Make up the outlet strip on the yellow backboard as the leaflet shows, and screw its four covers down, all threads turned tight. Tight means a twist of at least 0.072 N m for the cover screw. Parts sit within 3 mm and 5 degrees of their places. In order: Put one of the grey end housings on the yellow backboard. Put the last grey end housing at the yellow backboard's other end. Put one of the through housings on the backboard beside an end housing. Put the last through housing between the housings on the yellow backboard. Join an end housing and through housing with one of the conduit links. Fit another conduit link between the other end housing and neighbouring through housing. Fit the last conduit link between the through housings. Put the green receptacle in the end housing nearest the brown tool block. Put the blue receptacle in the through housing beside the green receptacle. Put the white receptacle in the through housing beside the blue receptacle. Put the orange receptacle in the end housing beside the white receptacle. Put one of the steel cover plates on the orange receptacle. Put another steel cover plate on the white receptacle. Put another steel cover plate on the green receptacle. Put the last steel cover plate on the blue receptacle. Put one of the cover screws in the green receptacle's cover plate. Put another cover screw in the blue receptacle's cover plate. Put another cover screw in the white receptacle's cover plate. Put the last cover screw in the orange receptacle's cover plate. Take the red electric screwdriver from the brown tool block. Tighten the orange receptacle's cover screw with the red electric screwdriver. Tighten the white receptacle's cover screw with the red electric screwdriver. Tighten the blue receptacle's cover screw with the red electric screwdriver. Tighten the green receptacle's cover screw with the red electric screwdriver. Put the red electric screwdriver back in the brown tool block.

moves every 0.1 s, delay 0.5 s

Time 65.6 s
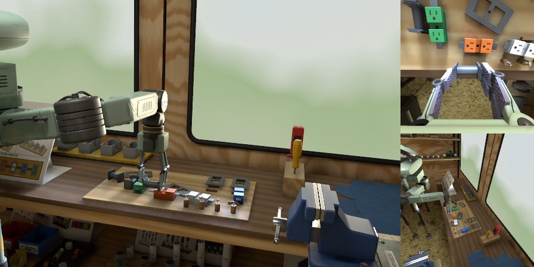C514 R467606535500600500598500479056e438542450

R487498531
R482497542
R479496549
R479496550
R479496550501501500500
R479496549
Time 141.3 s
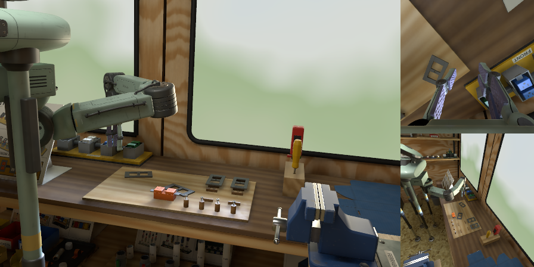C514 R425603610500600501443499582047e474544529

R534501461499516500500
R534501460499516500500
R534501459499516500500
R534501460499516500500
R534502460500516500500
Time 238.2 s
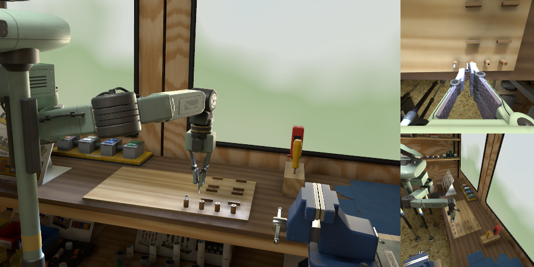C514 R500603533500600499597500476008e457539454

R462494539
R462494539
R462494539
R462495539e514502538
R463495538e516512540
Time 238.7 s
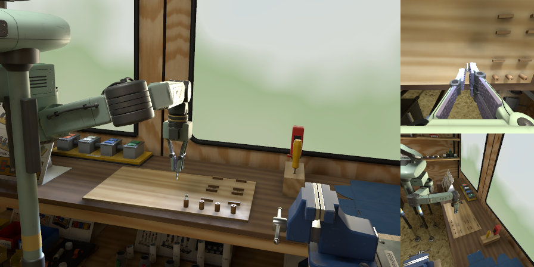C514 R481600555500600499597500476008e463534466

R463496538e512506543
R463496538e506496546
R462496539e502492548
R462496539e503503550
R462497539e502512553
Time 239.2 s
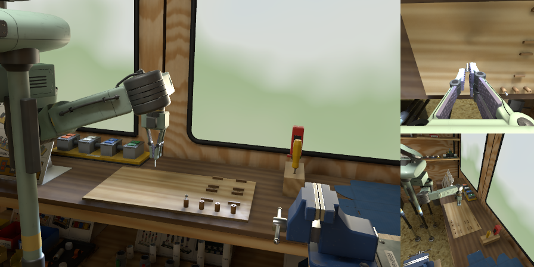C514 R461597576500600499597500476008e471533487

R463498538e497507551
R463498538e491499550
R462498539e487496550
R463500538
R462500539
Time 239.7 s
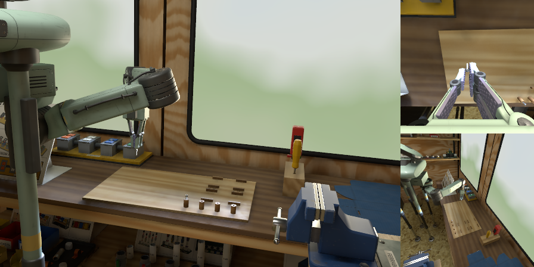C514 R441595598500600499597500476008e473533514

R463500538
R462499539
R463500538
R462500539
R463500539
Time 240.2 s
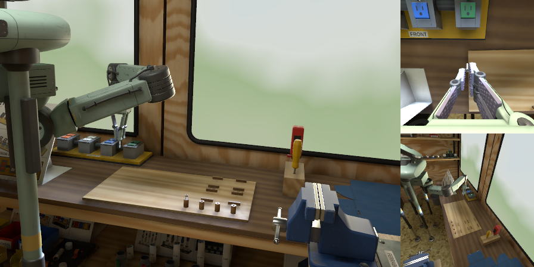C514 R421594619500600499597500476008e466532542

R463500539
R463500538
R465500537
R469501533
R478505524
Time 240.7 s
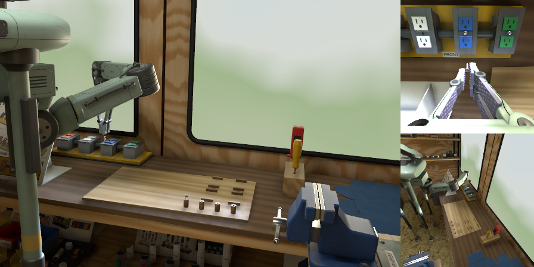C514 R400594641500600499597500476008e451533567

R487509514
R495509507
R499506502
R501503500
hold
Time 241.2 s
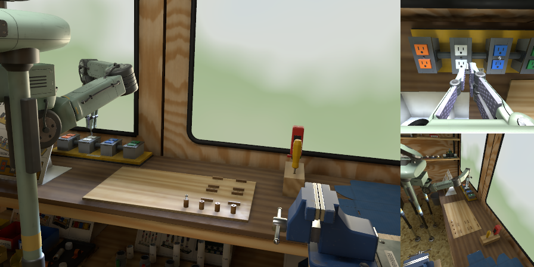C514 R384594659500600499597500477008e434536582

R501501500
hold
hold
hold
hold
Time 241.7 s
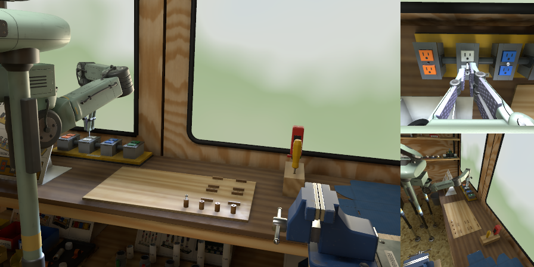C514 R382597661500600500597500476008e430538585

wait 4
R500502500501500500500
R500503500
R500505499
R499506499
R500505500
R500504501
hold
